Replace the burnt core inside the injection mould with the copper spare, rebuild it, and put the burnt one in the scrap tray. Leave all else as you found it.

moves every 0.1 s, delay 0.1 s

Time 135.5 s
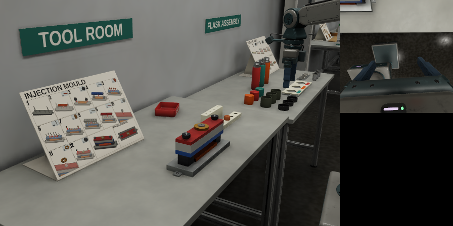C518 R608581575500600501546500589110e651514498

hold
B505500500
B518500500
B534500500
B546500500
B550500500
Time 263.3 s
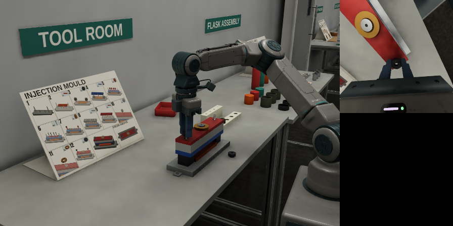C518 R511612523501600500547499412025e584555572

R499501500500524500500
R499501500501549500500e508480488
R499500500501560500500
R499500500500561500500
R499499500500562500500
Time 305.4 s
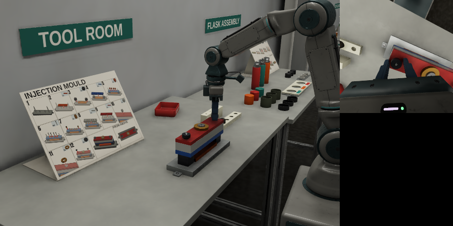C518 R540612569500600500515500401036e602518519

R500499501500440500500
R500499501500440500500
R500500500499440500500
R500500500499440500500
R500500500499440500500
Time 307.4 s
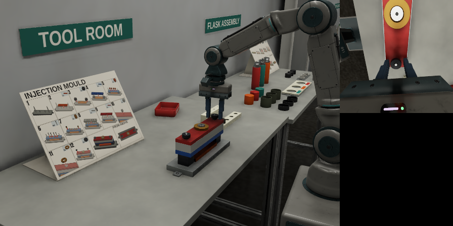C518 R540612569500600500406500534036e606518524

R500500500500441500500
R501500500500440500500
R500499500500444500500
R500500500500464501500
hold
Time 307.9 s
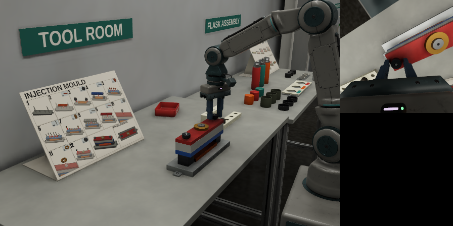C518 R540612569500600500425500434036e607518526

R500500500500498500500
hold
R500500500500504500486
R500500500500524500500
R500500500500546500500
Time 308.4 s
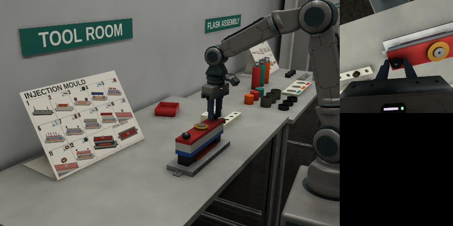C518 R540612569500600501429500429027e607518526

R500500500500558500500
R500500500500560499495
R500500500500560499500
R500500500500559499500
R499500500500559500500
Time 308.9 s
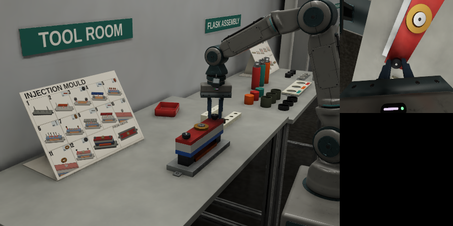C518 R540612569500600500401500514027e606518524

R499500500500560499500
R499500500500560499500
R499500500500560500500
R499500500500560500500
R499500500500560500500
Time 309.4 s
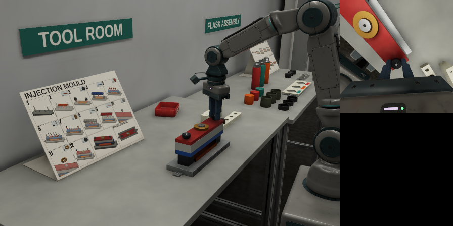C518 R540612569500600500466500594027e605518523

R499500501500560500500
R499500501501560499500
R499500501501560499500
R499500501501560500500
R499500501501560500500
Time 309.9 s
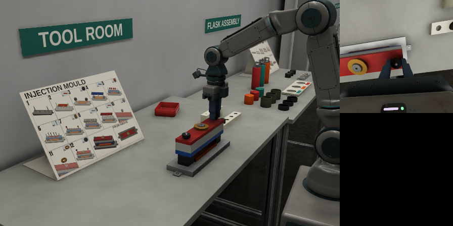C518 R540612569500600500567500574027e604518522

R499500501500560500500
R500500501500559500500
R500500501501559500500
R500500501501560500500
R500500501500560499500
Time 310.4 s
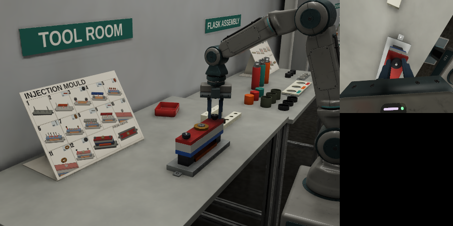C518 R540612569500600500597500477027e603518520

R500500501500560499500
R500500500501560500500
R500500500501560500500
R500500500500560500500
R500500500500560499500
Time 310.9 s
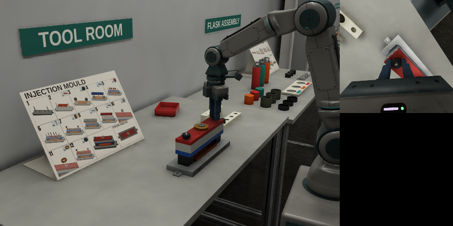C518 R540612569499600500525500403027e602518518

R500500500500556499500
R500500500500536500500
hold
hold
hold
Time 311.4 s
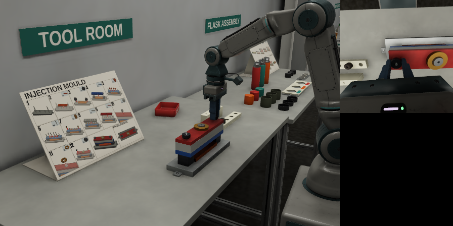C518 R540612569499600500452500412027e601518517

R500500500500476500515
R500500500500452500509
R500500500500441500500
R500500500500440500500
R500500500500440500500
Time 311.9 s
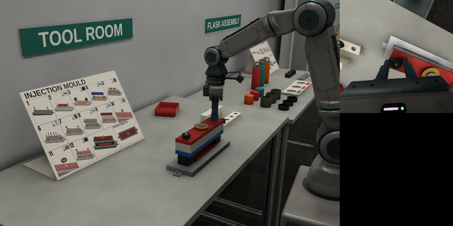C518 R540612569500600500504500400036e602518518

R501500500499441501500
R501500500499441501500
R500500500500440500500
R500500500500440500500
R500500500500440500500
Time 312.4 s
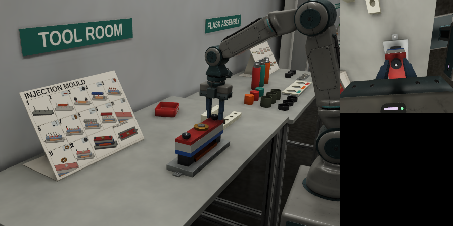C518 R540613569500600500590500457036e603518520

R500500501499440500500
R500500500499440500500
R500500500500441500500
R500499500500441501500
R500499500500440501500
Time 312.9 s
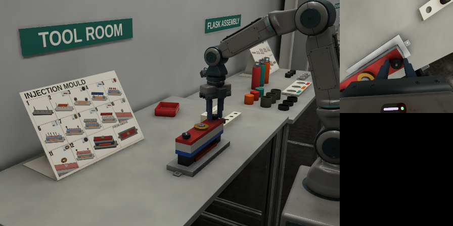C518 R540613569500600500581500559036e604518521

R500500500500440500500
R500500500500440500500
R500500500499440500500
R500500501500440500500
R500500500500440501500
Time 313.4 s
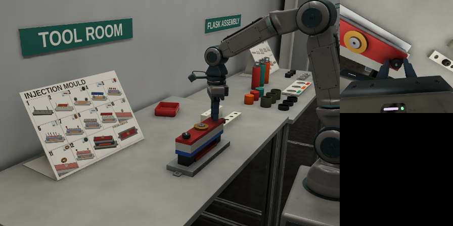C518 R540612569500600500486500599036e605518523

R500500500500441501500
R500500500500441500500
R500500500500440500500
R500500500500440500500
R500500500500440501500
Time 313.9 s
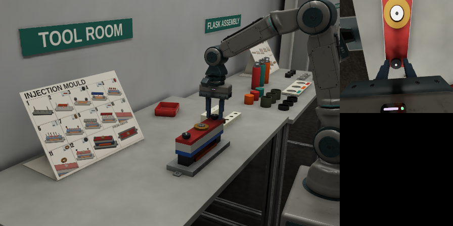C518 R540612569500600500406500534036e606518524

R500500500500440501500
R500500500500440500500
R501500500500445500500
R500500500499465500500
R500499500500486500500
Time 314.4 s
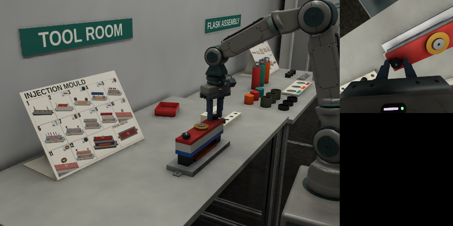C518 R540613569500600501425500434036e607518525

hold
hold
R500500500500524500486
R500501500500548500500
R500500500500559500500
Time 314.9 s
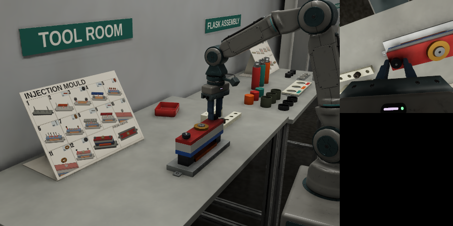C518 R540612569500600501425500434036e607518525

R500500500500560500500
R500500500500560499500
R500500500500560499500
R500500500500560499500
R500500500500560500500
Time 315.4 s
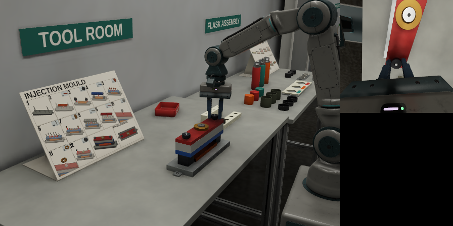C518 R540612569500600500411500545027e606518524

R500500500500560499500
R500500500500560499500
R500500500500560499500
R500500500500559500500
R500500500500559500500
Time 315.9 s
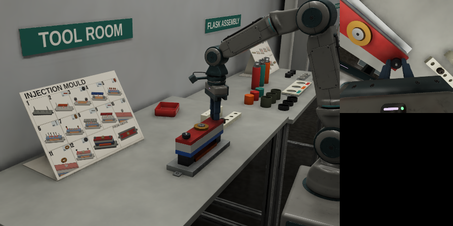C518 R540613569500600500487500599027e605518522

R500500500500560499500
R500500500500560499500
R500500500500560499500
R500500500501560500500
R500500500501560499500
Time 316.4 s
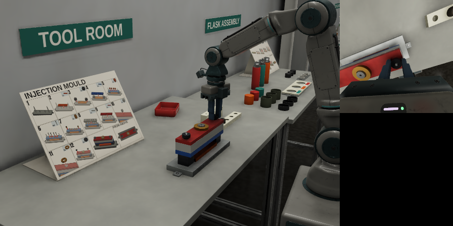C518 R540613569500600500581500559027e604518521

R500500500500560499500
R500500500500560500500
R500500500500560500500
R500500500500560499500
R500500500500559499500
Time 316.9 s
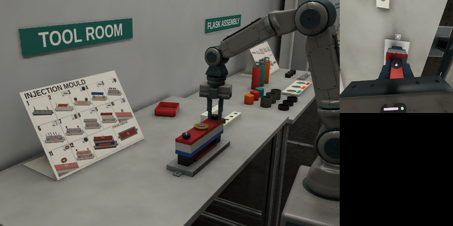C518 R540613569499600500590500456027e603518519

R500500500500559499500
R500500500500560499500
R500500500501560499500
R500500500501560499500
R500500500500556500500
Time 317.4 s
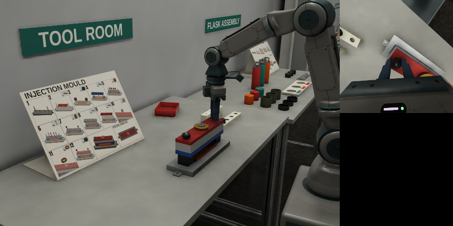C518 R540613569500600500503500400027e601518518

R500500500500536500500
R500500500500514500500e502500502
hold
hold
hold
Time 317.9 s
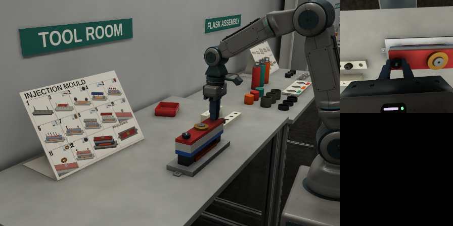C518 R540613569500600500452500413027e601518518

R500500500500476500515
R500500500500452500509
R500500500500441501500
R500500500500440501500
R500500500500440500500
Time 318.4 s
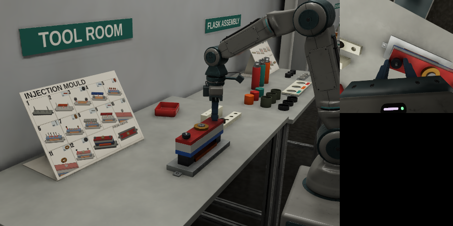C518 R540613569500600500504500400036e602518519

R500500500500440500500
R500500500499440500500
R501500500499440500500
R500500500500441500500
R500500500500441501500
